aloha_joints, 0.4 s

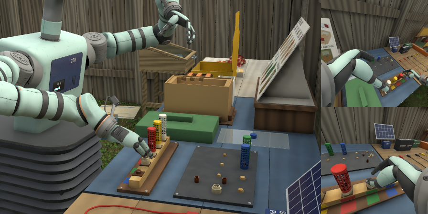R joints 68 89 -72 133 39 -60 153, 522 -239 913, 38 52 -76, 85 -53 6, 7, tips 16 25 104, 13 53 105, 6 37 54. L joints 86 71 -31 116 116 -80 113, 482 86 1185, -9 -78 -62, -99 2 13, 81, tips 13 10 103, 18 -89 104, 3 -89 105. Torso joints 186. Base. Camera 926 -1178 1351, -35 89 -29, 93 36 0
[1.499, 1.237, -0.543, 2.025, 2.028, -1.401, 1.977, 1.00, 0.013, 0.010, 0.103, 0.018, -0.089, 0.104, 0.003, -0.089, 0.105, 1.190, 1.557, -1.251, 2.321, 0.679, -1.045, 2.675, 0.09, 0.016, 0.025, 0.104, 0.013, 0.053, 0.105, 0.006, 0.037, 0.054, 0.186, 0.000, 0.000, 0.000]

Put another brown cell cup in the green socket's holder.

[1.497, 1.237, -0.543, 2.027, 2.026, -1.399, 1.977, 1.00, 0.013, 0.010, 0.103, 0.018, -0.089, 0.104, 0.003, -0.089, 0.105, 1.314, 1.412, -1.302, 1.965, 0.837, -0.861, 2.417, 0.14, 0.013, 0.022, 0.105, 0.013, 0.056, 0.106, 0.006, 0.036, 0.060, 0.187, 0.000, 0.000, -0.001]
